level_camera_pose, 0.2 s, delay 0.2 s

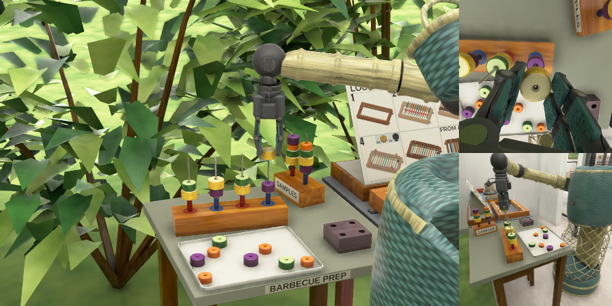R 95 673 1844, 0 100 0, 100 0 -5, 36. Camera 891, 0 35 94, 100 1 0
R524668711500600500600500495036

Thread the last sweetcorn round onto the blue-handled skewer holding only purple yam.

R524672711500600500600500494033
